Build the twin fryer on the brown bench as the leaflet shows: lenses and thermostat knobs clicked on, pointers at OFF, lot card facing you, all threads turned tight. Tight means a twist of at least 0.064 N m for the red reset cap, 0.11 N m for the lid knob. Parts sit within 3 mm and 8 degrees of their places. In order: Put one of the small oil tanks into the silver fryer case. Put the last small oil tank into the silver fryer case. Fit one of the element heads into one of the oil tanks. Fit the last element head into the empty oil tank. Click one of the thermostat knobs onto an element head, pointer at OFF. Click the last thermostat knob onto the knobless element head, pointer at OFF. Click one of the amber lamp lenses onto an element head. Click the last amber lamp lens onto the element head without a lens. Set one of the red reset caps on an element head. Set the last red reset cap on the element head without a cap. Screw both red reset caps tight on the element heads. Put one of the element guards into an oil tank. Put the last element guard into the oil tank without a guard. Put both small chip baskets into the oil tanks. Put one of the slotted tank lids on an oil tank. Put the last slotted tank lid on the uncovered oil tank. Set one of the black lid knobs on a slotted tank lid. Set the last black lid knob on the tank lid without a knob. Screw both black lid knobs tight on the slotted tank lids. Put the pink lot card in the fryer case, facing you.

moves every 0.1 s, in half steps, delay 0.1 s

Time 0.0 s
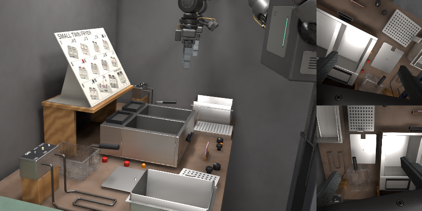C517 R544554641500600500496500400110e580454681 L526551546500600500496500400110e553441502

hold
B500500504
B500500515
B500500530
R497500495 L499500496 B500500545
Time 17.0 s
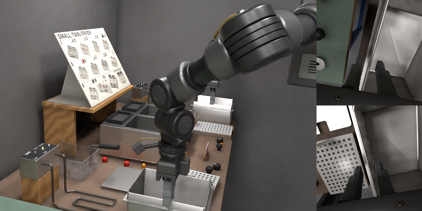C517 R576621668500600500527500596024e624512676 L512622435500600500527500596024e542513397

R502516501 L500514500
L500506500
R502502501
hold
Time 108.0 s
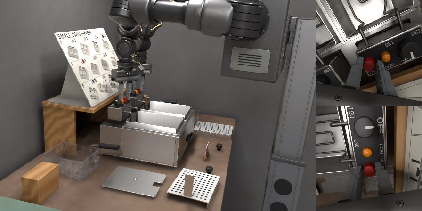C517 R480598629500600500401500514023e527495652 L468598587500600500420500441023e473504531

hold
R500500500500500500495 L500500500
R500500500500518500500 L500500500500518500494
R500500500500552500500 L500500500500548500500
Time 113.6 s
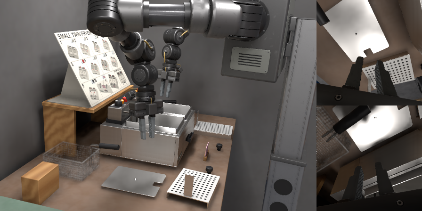C517 R514610649492598482590500457023e562506690 L498613511512598486577500564023e463511477

R529524515499464502500 L541538400497424497500e540556355
R518514510499478502500 L539530414497434497500
L529522433498452499500
L518512462500472500500
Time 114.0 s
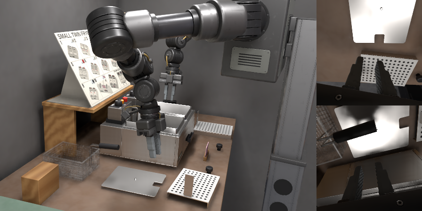C517 R518614651494598480596500473023e565509691 L505619494519598491542500591023e471519453

L507506483500486500500
hold
hold
L499500502
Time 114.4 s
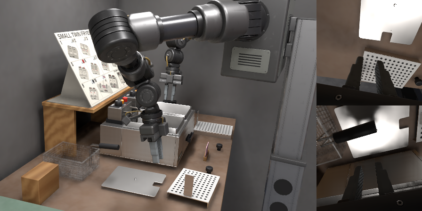C517 R518614651494598480596500473023e565509691 L505620491520598492536500593023e472520449

hold
hold
B496500500
B483500500
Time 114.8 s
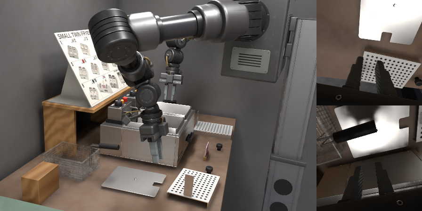C517 R518614651494598480596500473023e565509691 L506620491520598492536500593023e473520449

B467500501
B455500501
B450500501
B455500501
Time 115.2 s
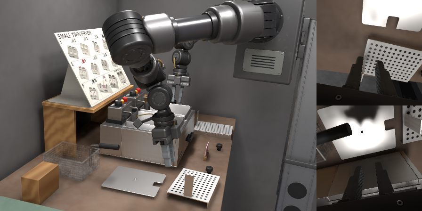C517 R534614644494598480596500473023e580509684 L521620485520598492536500593023e488520442

B467500501
B485500500
hold
hold
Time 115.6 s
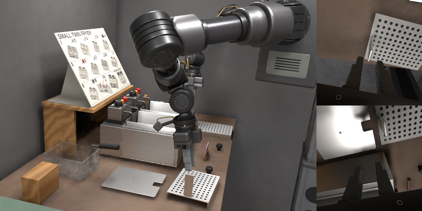C517 R542614640494598480596501473023e588509681 L529620481519598492536500593023e496520438

hold
hold
hold
hold
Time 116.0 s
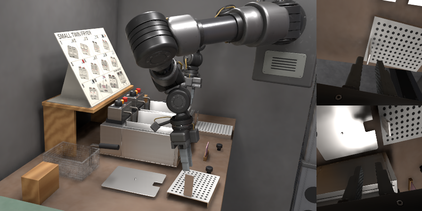C517 R541614640494598480596500473023e588509681 L529620481520598492536500593023e496520439

hold
hold
hold
hold
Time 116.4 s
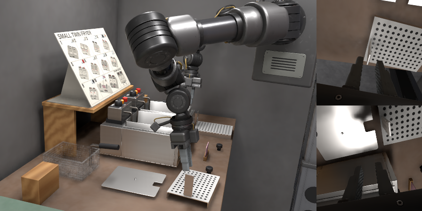C517 R541614640494598480596500473023e588509681 L528620481520598492536500593023e496520439

R522498511
R542502525
R568508544e575516535
R583516550e587520537
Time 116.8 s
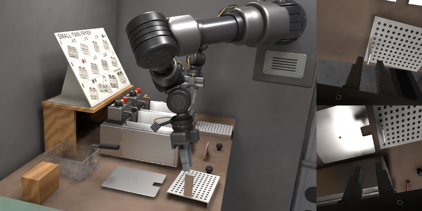C517 R548614645494598480596500473023e595510685 L528620481520598492536500593023e496520439

R568526537e568524525
R540532519
R516526503
hold
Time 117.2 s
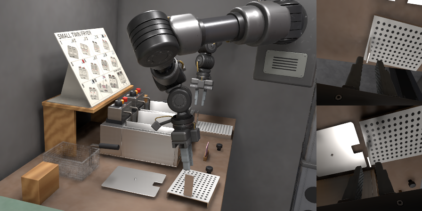C517 R558620650494598480596500473023e604514688 L529620481519598492536500593023e496520439

R498502499
hold
hold
hold
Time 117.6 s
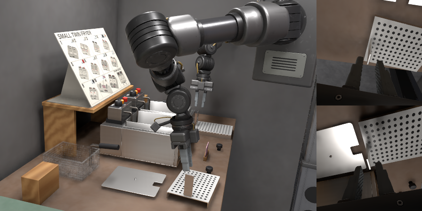C517 R558620650494598480596500473023e604514688 L529620481520598492536500593023e496520439

R497518497 L502510499
R495536494 L505520497
R496544493501500498500 L509530497
R496536493 L509534497
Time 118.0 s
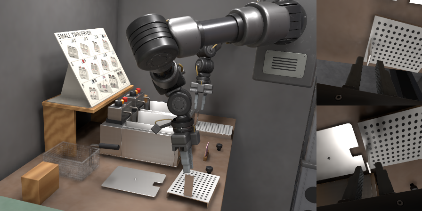C517 R557625649495598480596500473023e602518687 L530623481520598492536500593023e496522439

R499522496 L507530498
L505522497502500501500e509522492
R500504500 L503514497e510518488
L503510497e512520489
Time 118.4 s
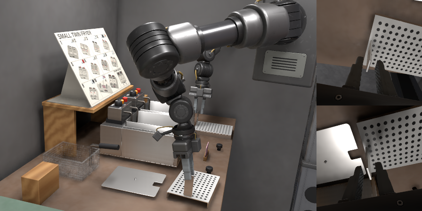C517 R557628648495598480596500473023e601520686 L531628480520598493536500593023e497527438

R498504499
R500502500
L499500502
R500500500500500500477 L499500502500500500477
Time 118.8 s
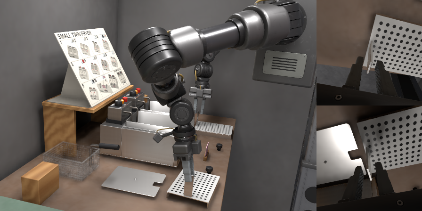C517 R557629648495598480596500473023e601520686 L531629480520598493536500593023e498528437

hold
hold
hold
hold
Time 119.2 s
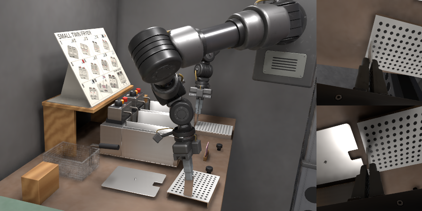C517 R557629648495598480596500473003e601521686 L531629480519598493536500593003e498528437

hold
R501486498 L500482500
R501470498 L500462500
R500446500 L498438501500502500500
R500430500e512452510 L490426505500506500500
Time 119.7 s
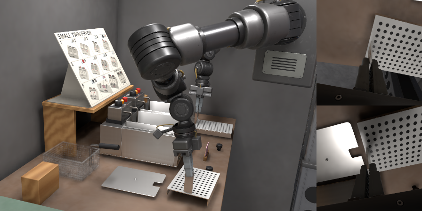C517 R557624648495598480596500473003e602518687 L530623480519598493536500593003e497524437

R485416500e503446505 L465428521500518500500
R471414500500498500500e489446501 L438438538500532500500
R454416501e481448494 L424442556500550500500
R448424501501498498500e470452489 L428440566500562500500e463436589
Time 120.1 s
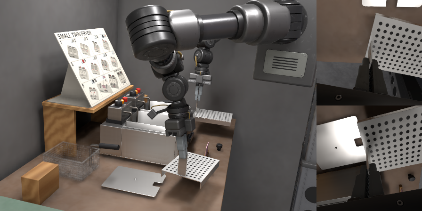C517 R553610648494598480596501473003e603510687 L523611485518598490550500587003e495516440

R442422499499498498500e463452485 L438430575502570501500e467418601
R441424495e458454481 L449424579502572501500e476414606
R438428483500498500500 L457426581502570501500e486410609
R437434473 L460430584500566500500e492416602
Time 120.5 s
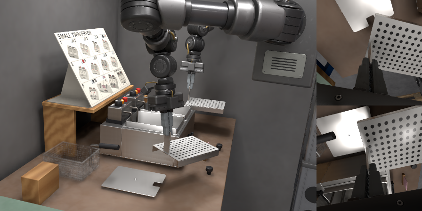C517 R540594647495598480597500475003e594498684 L510596502510598482587500550003e487498464

R433444459500498500500 L460440590500558500500e500432602
R431452452 L462448599501552498500e507436600
R431460446 L462458604502544499500e516440605
R431466444 L464464606502538501500e519452602
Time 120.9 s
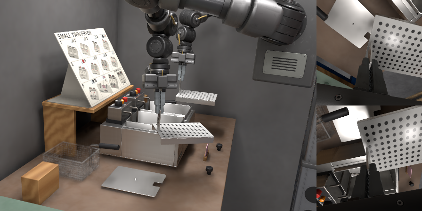C517 R527584638495598480597500475003e583493677 L502586520504598479599499515003e489485484

R431472439500502500500 L467468609502532501500
R429474437 L466472611502528501500
R430478435501502498500 L466476611502526501500
R429482437 L464478612500526500500
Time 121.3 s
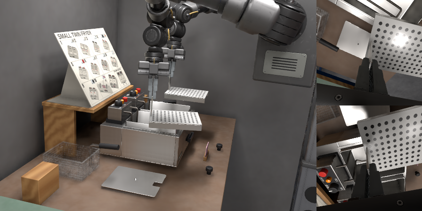C517 R514579627496598480597499474003e569491666 L496580541500598480600499495003e493480503

R429490437500502500500 L464482612500526500500
R430500441 L466488611500524500500
R441520453 L467504603502522501500
R456538466 L467522588502518501500
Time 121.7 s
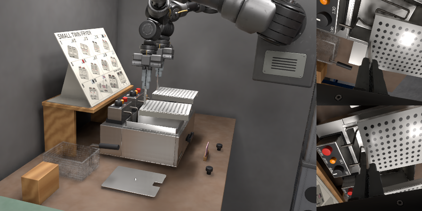C517 R500579615495598480596499474003e558492653 L489578562497598479598499479003e501481523

R477546480 L474540557502512501500
R490538493e488520486 L487544529
R500522500 L496532507
R502506499
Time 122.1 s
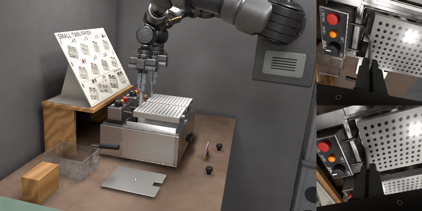C517 R497587613495598480596499474003e554497649 L486586571495598480596499474003e504489531

L501500496
L503498497
hold
R499500502499500498500
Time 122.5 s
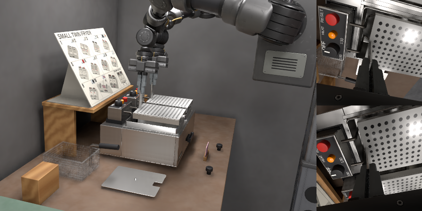C517 R497587613495598480596500474003e554497649 L486586570495598481596500474003e504489531

L498500499498500499500
R495506503 L493504502
R489514503 L486512504496500499500
R491526503 L488524505
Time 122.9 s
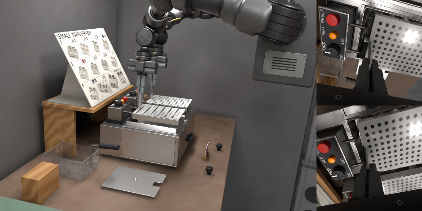C517 R496588614496598480596499474003e553498648 L484587571495598480596499474003e504490533

R493538502 L493536502
R499552502 L498552499
R501564498 L501564498
R502572499 L502574499
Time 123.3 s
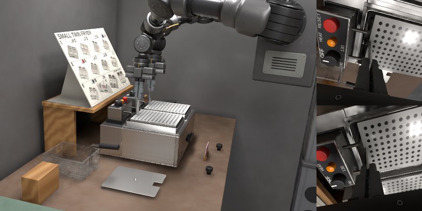C517 R495598614496598480596499474003e552505647 L483596571495598479597499474003e505497535

R502576501 L502576501e500576508
R502574501 L500576500
R501570498 L501574498
R501552498 L501558498
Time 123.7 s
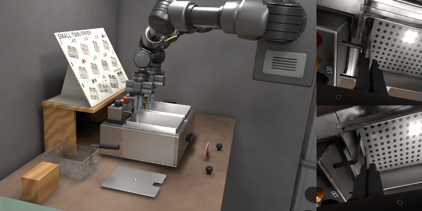C517 R495612614496598480596499474003e551515644 L483611571495598479597499474003e506511537

R502536501 L502540501e508546502
R502520501 L502524501e505534504
R502516499 L502518499
R501508498 L501508498
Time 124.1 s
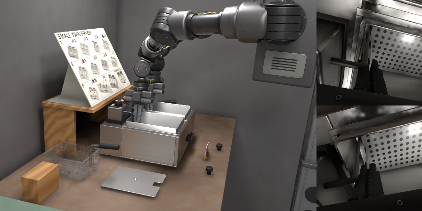C517 R495618614496598480596499474003e551519643 L483618571495598479596499474003e507518537

hold
hold
R500502500500500500510 L500502500500500500510
R500502500500500500508 L500502500498500499508
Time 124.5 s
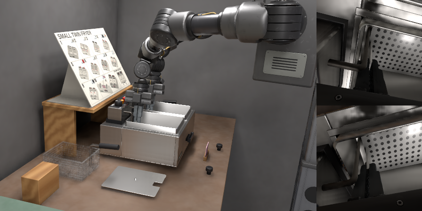C517 R495618614495598480596499474003e551519643 L483618571495598479596499474003e507518537

hold
hold
R502496501 L501496498
R500478500 L501478498
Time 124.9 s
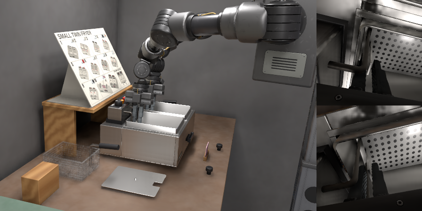C517 R495619614495598480596499474011e551520643 L483619571495598479596499474011e507519538

R500456500 L501456498
R500434500500498500500e502450515 L498434499
R504426507502494499523e500440513 L498424493502496501523
R510428530507474498500e500432506 L485422473504478499500
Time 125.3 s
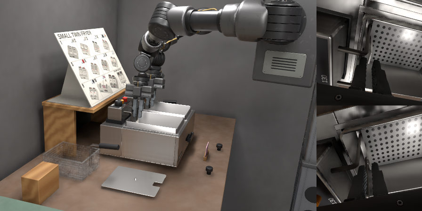C517 R495608614496598480597499475011e551511645 L483608571495598479597499474011e504510535

R514440557513452498500 L470428447506456500500
R516464578517432499500 L450452422509436498500e450460410
R518484591520420502500e505466504 L436472407511422499500e446472394
R522498599524414505500e513488519 L430494399512416502500
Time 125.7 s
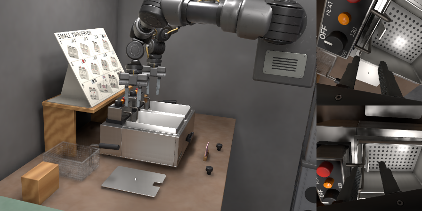C517 R498600628502599490599500515034e552501646 L475597558502599484599500512034e495501518

R524504601525414508500e524498539 L428504401511416503500
R524508601524414511500e534502552 L428512405511416505500
R524512601521414515500e549502567 L426514407510418507500
R522516599518414518500e560504577 L426522407508418509500
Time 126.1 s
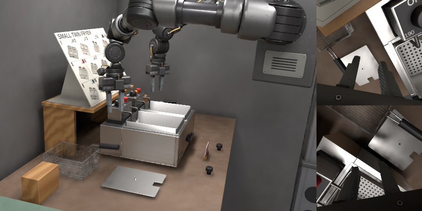C517 R503601647496600505574500567034e558501655 L460599539505600494577500563034e488505497

R520522598513416519500e568512579 L427530409506420508500
R515534594511420520500e571526576 L431542416505426510500
R511550587507428517500e564544563 L440558428503438509500e498524464
R502558561505450512500 L460564452502458507500e500554479
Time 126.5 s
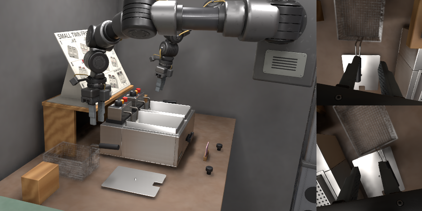C517 R506608665480598506530500595034e571505669 L447607523501600499538500593034e486511484

R494552534502474507500 L480556477501480502500e503552497
R493532510501490504500 L496538493e504538499
R496514499
L501502498499500502500
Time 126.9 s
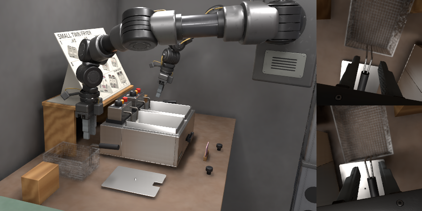C517 R505615670477597505518500598034e572511670 L444615520500600500529500596034e487518484

hold
L502498501
hold
R496510499 L499508502
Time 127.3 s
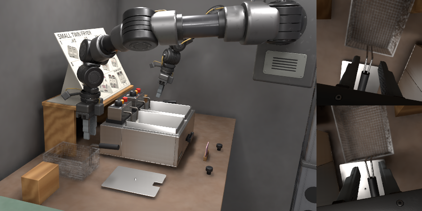C517 R505615669476597505518500598034e572511670 L445615520500600500529500596034e487518484

R492528500500502500500 L499524504500502500500
R487548500 L501544504
R485560502 L501560502
R485558502 L499562502
